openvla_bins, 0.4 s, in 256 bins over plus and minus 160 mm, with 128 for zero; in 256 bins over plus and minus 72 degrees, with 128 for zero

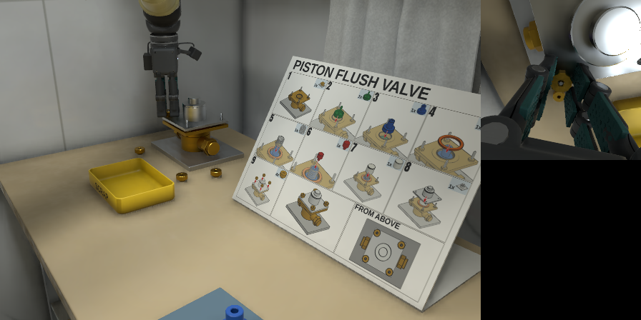R -173 -126 1167, 0 93 38, 10 38 -92, 21. Camera 437, 0 -92 -38

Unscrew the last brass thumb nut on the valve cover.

128 128 128 128 53 97 41
